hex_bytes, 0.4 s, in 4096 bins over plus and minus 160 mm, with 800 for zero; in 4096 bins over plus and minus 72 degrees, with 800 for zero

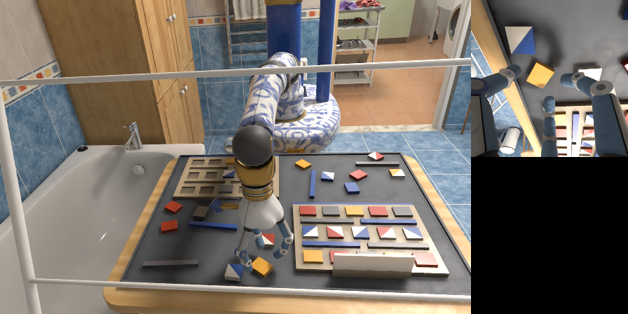R 17 546 505, 4 100 -7, 68 2 73, 53, tips 0 -52 146, 22 13 146, -22 13 146. Base. Camera 593, -4 52 85, 100 8 0

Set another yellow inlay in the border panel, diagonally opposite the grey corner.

7EF7FA8ED80580E80CAF48008748017E07E88018307EB806800800800
